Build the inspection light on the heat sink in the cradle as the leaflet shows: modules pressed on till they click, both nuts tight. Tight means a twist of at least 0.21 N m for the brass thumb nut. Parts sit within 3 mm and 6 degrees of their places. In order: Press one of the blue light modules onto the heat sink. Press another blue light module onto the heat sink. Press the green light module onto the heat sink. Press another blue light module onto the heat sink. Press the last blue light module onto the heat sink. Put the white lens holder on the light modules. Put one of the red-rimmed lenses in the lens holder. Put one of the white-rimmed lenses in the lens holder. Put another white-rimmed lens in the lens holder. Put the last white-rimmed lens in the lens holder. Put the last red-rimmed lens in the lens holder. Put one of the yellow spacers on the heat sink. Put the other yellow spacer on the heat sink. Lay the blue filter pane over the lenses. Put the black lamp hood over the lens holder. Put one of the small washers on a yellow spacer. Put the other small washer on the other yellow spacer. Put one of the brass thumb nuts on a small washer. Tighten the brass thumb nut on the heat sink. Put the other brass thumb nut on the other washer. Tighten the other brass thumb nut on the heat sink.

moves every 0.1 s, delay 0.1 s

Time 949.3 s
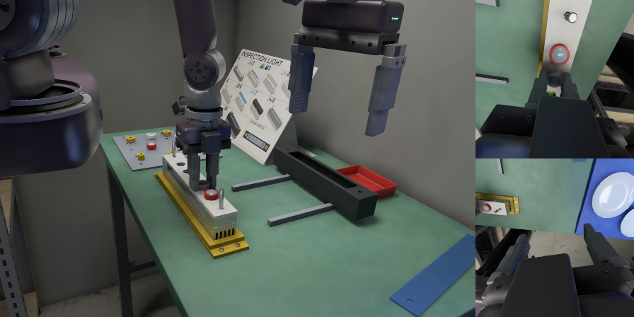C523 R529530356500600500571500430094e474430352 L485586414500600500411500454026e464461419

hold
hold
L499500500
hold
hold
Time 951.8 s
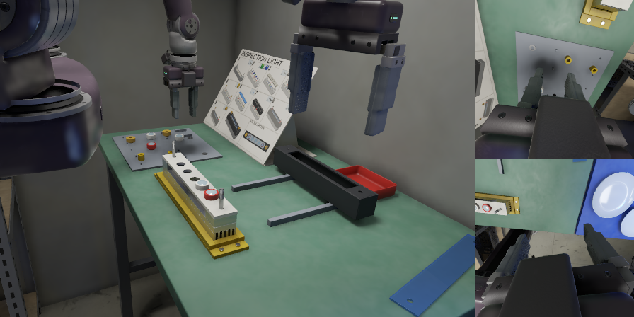C523 R529530356500600500571500430094e474430352 L466573490500600499411500454039e444450472

L485512553
L486522549
L488530542
L492535529
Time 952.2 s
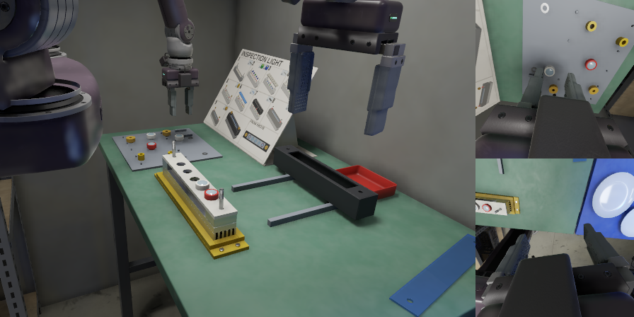C523 R529530356500600500571500430094e474430352 L459579514500600499412499453039e439458485

L495534516
L497526506
L498516501
L500507500
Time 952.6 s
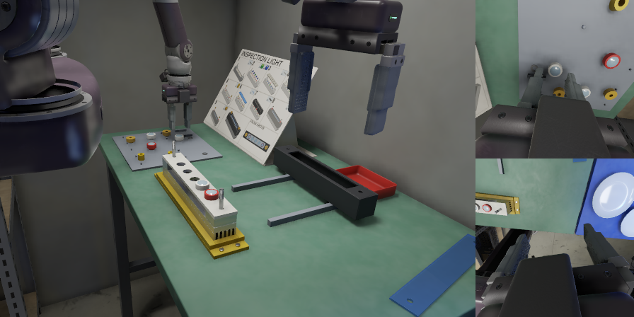C523 R529530356500600500571500430094e474430352 L458592521500600499412499453039e440471493

hold
hold
L499499499
L499500499
L498503499
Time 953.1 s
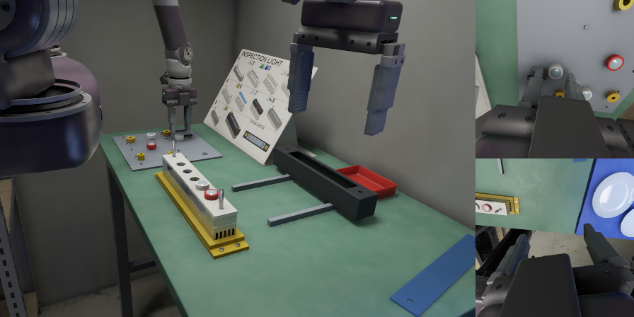C523 R529530356500600500571500430094e474430352 L458593521500600500412500453039e440473494

L497507500
L497511500
L498512500
L499510499
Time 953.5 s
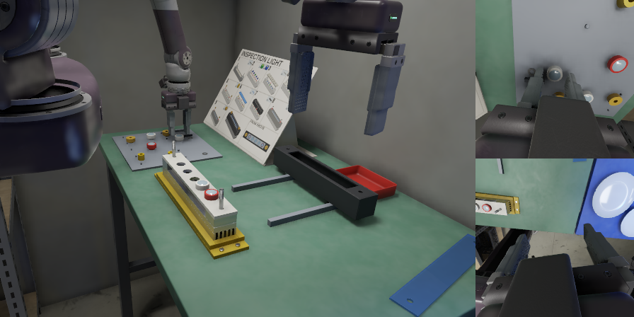C523 R529530356500600500571500430094e474430352 L457597521500600500412500453039e440475495

L500507499
hold
hold
hold
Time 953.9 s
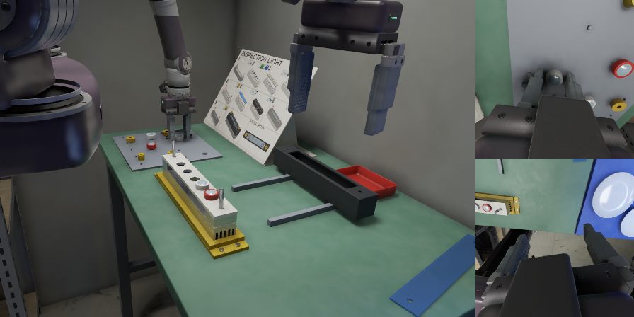C523 R529530356500600500571500430094e474430352 L457600521500600500412500453039e441478495

L499499500500500500461
hold
hold
hold
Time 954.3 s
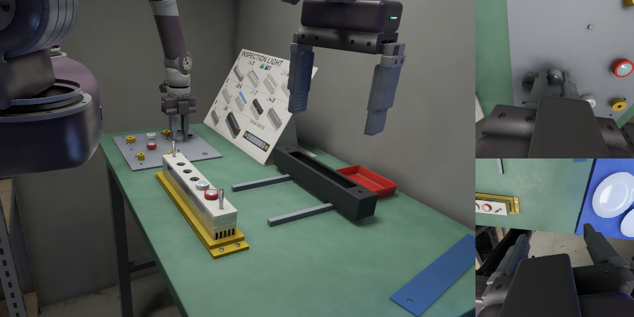C523 R529530356500600500571500430094e474430352 L457600521500600500412500453026e441478495

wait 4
L500499498
hold
hold
hold
L499491499
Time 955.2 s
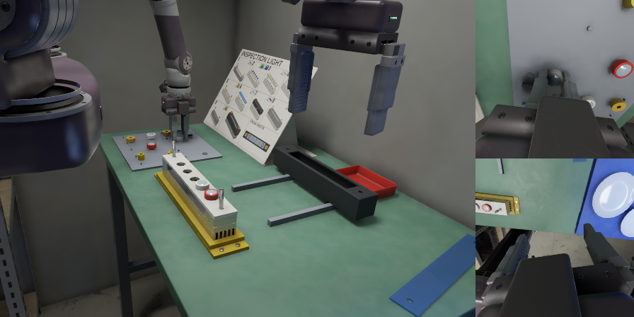C523 R529530356500600500571500430094e474430352 L457600520500600500412500453026e441478495

L499481499
L500466497
L500455494
L502449486
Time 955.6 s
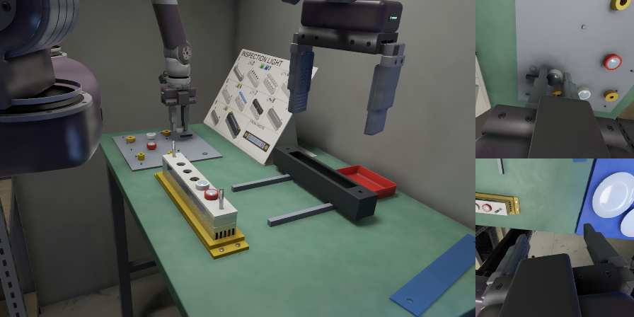C523 R529530356500600500571500430094e474430352 L457590520500600500412500453026e440472493

L504452476
L508461464
L511473454
L512486448
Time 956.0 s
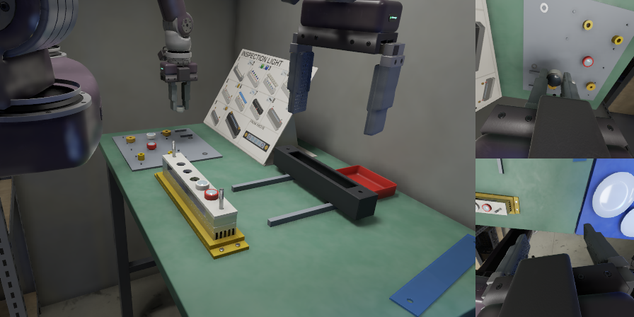C523 R529530356500600500571500430094e474430352 L460572509500600501412500453026e438455483

L512495445499501500500
Re500501500 L513499444e517490473
L513500444
L512500444
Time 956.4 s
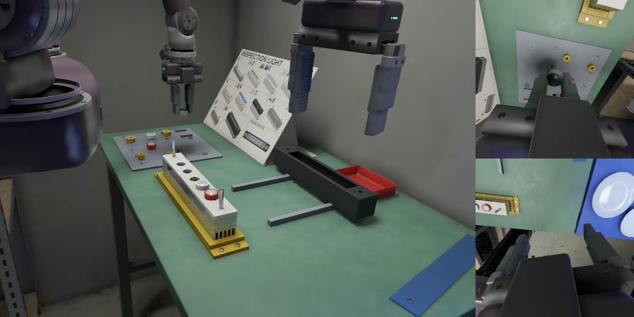C523 R529530356500600500571500430094e474430352 L466570487500600501411500453026e443448470

L512500443
L512500443
L513500444
L512500444
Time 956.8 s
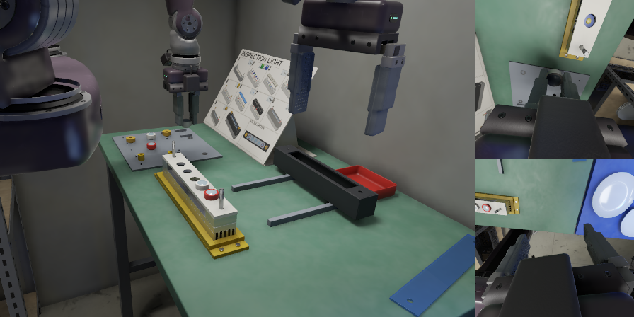C523 R529530356500600500571500430094e474430352 L471570464500600501411500453026e449446456

L512500444499501500500
L513500444
L513500445
L512503446
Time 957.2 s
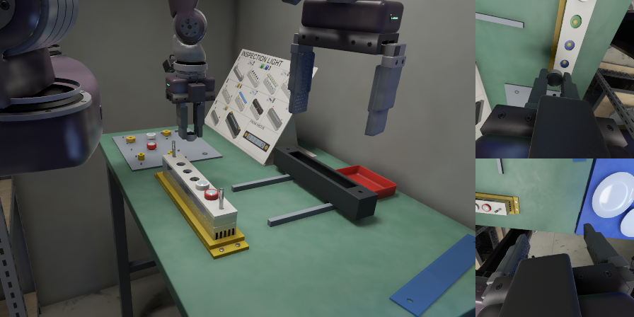C523 R529530356500600500571500430094e474430352 L476570441500600501411500454026e453445440

L511508451
L507519465
L504526481
L501524493
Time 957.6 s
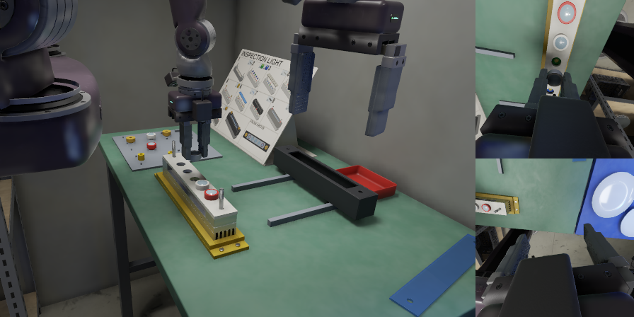C523 R529530356500600500571500430094e474430352 L480575424499600501411500454026e457450427

L500516498
L498507500
hold
hold
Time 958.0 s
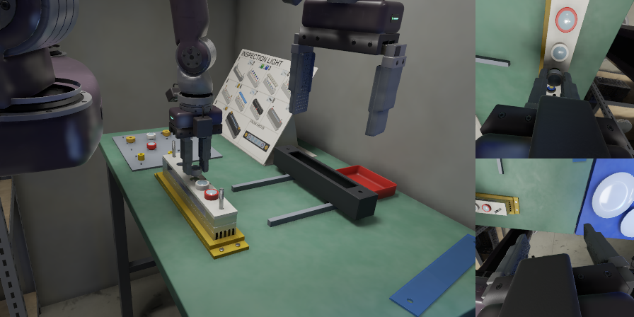C523 R529530356500600500571500430094e474430352 L481581423500600500411500454026e461456425

hold
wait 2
L499500501
L499500502
hold
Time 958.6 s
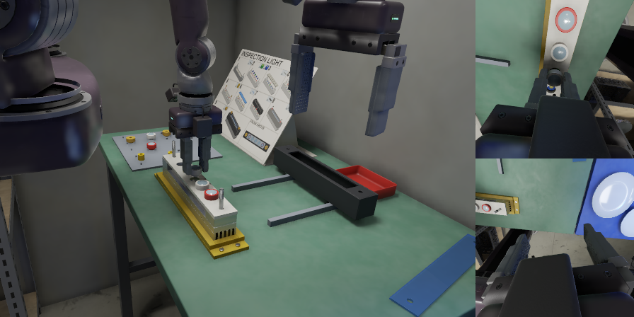C523 R529530356500600500571500430094e474430352 L481581423500600500411500454026e461456425

hold
hold
L498502500
L498505500
L498507500
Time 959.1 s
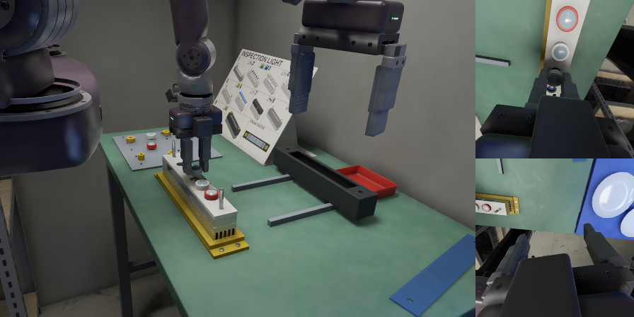C523 R529530356500600500571500430094e474430352 L481582423500600500411500454026e462456425

L498507500
L498506500
L499504500
L499502500
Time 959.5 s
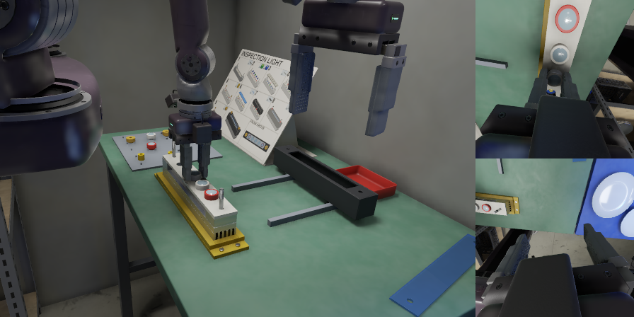C523 R529530356500600500571500430094e474430352 L480585423500600500411500454026e463459425

hold
hold
L499500500500500500513
hold
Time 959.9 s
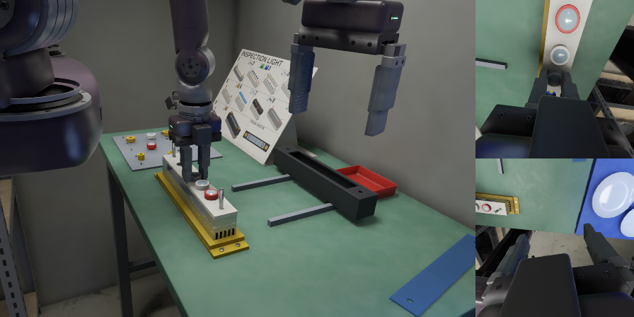C523 R529530356500600500571500430094e474430352 L480585423500600500411500454026e463459425

hold
hold
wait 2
L498492501
L498482502
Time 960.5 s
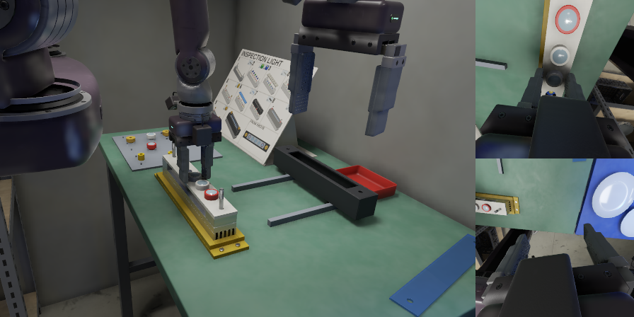C523 R529530356500600500571500430094e474430352 L480586423500600500411500454039e463459425

L495471509
L490467518
L483475532
L478488544
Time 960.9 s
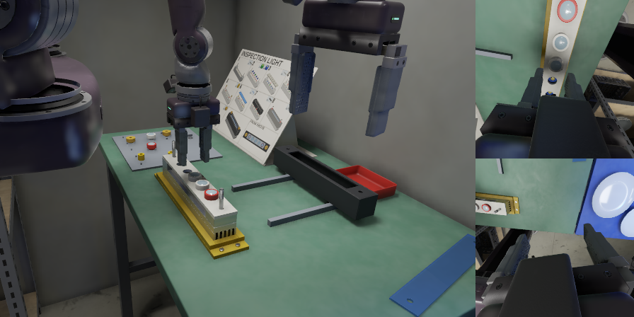C523 R529530356500600500571500430094e474430352 L479575427500600500411500454039e458450428

L476496551
L475499552
L474500552
L474500552
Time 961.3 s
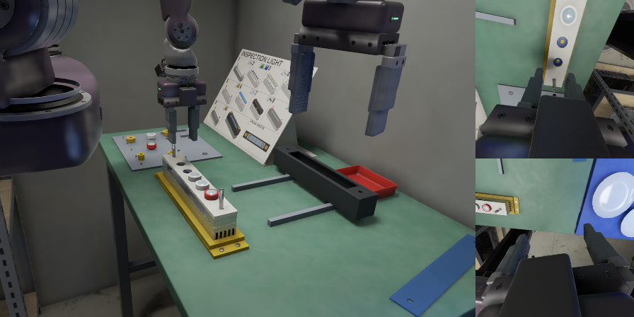C523 R529530356500600500571500430094e474430352 L471572444500600500411500454039e453446443

L474499552
L474499552
L474500552501499500500
L474500552
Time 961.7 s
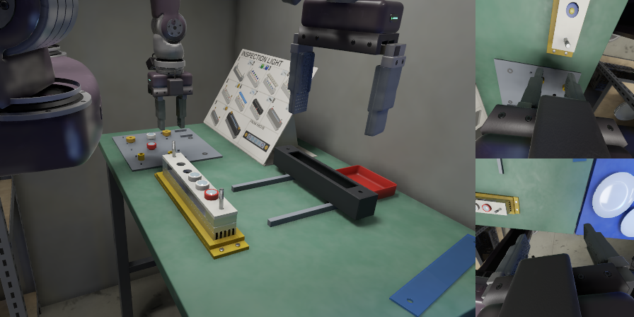C523 R529530356500600500571500430094e474430352 L460572467500600499411500454039e446446460

L475500552
L475499553
L474500552
L474502552
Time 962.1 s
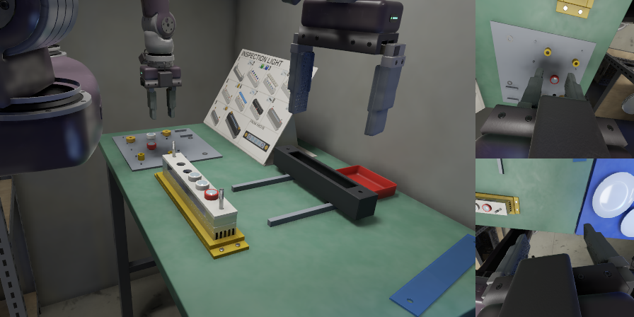C523 R529530356500600500571500430094e474430352 L451572489501600499411500454039e437447474

L475506551
L476512550
L478522545
L481531538
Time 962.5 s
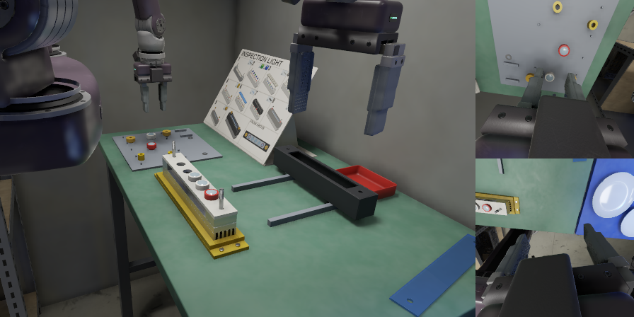C523 R529530356500600500571500430094e474430352 L442574507501600499411500453039e428452487

L487535526
L492533514
L496525506501499500500
L499516501
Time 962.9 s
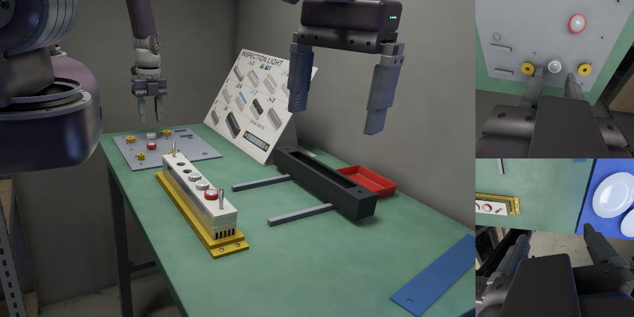C523 R529530356500600500571500430094e474430352 L435589521500600499411500453039e425465497

L500507500
hold
hold
hold
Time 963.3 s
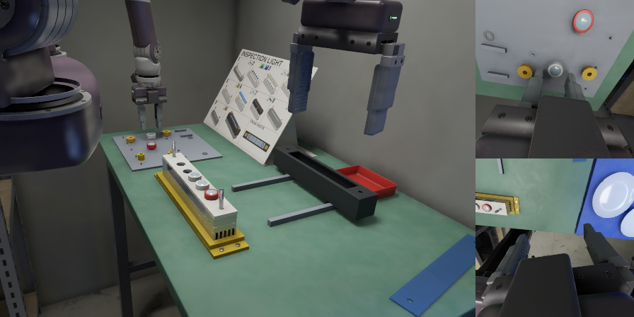C523 R529530356500600500571500430094e474430352 L435593522500600500412500453039e426469499

hold
hold
L500499498
L500499497
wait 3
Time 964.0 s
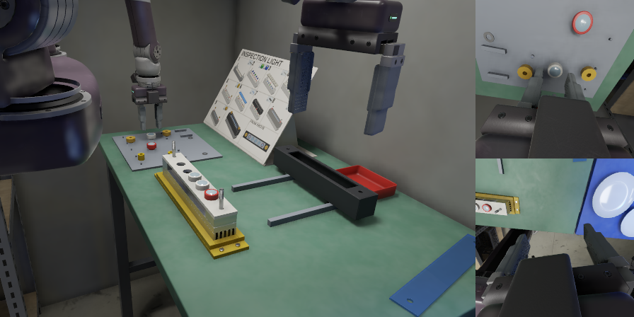C523 R529530356500600500571500430094e474430352 L435593521500600500412500453039e426469499

L499503499
L499507498
L500511498
L500512499
L499511499
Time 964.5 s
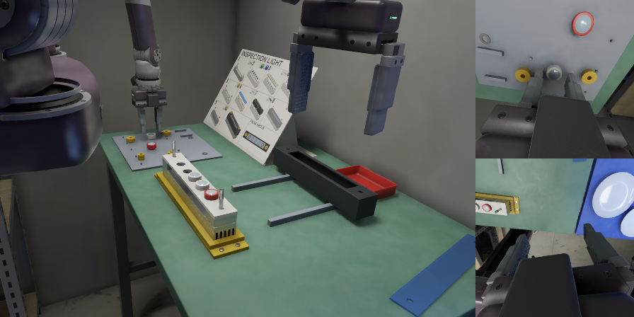C523 R529530356500600500571500430094e474430352 L435596521500600500412500453039e427472499

L499507499
hold
hold
L500499500501500500461
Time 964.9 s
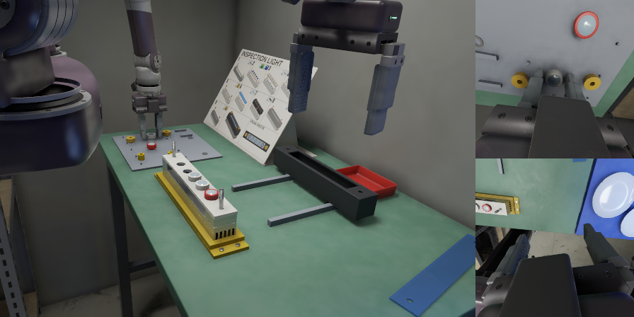C523 R529530356500600500571500430094e474430352 L435600521500600499412500453039e427475500

hold
hold
hold
L499499499
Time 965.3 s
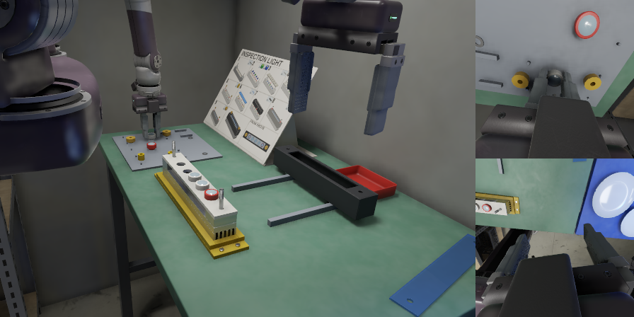C523 R529530356500600500571500430094e474430352 L435600521500600500412500453026e427475500

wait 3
L500492499
L500482499
L500467497
L501456494
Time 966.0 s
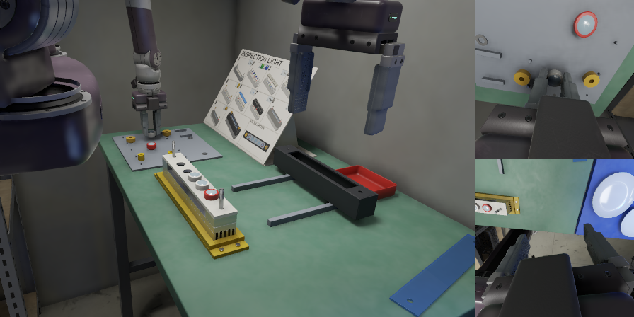C523 R529530356500600500571500430094e474430352 L435596521500600501412500453026e427472499

L504450487
L508451479
L513461468
L518472459
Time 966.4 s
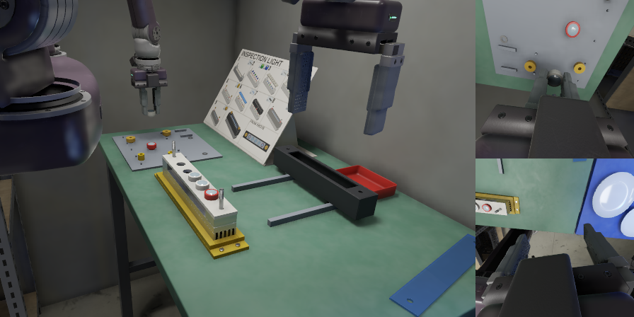C523 R529530356500600500571500430094e474430352 L437577517500600501412501453026e425455490

L521485452498501500500
Re500501500 L522494449e521487476
L522499448
L522500449
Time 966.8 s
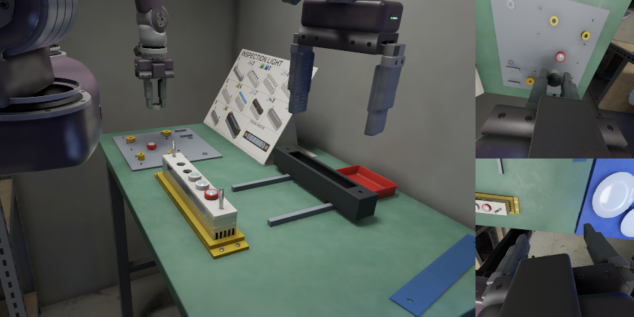C523 R529530356500600500571500430094e474431352 L446570499500600501412500453026e431446478

L522500448
L523499448
L523499448
L522500448499501500500
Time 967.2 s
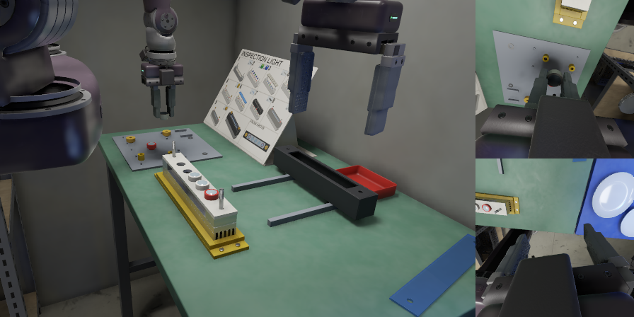C523 R529530356500600500571500430094e474431352 L455569478500600501412500453026e441444466

L522500448
L523500448
L523499448
L522500449
